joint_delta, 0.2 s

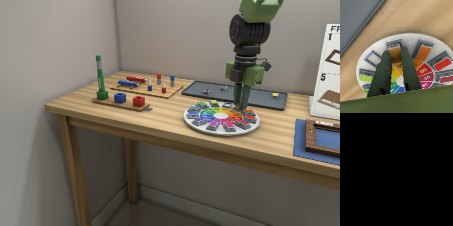R joints -3 47 103 0 30 69, 869 42 19, 0 0 -100, -92 -40 0, 18. Torso joints 621. Base. Camera 136 429 361, 89 -19 -41, -21 -98 0

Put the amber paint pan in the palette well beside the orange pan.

R500503501500497500515 B500500500
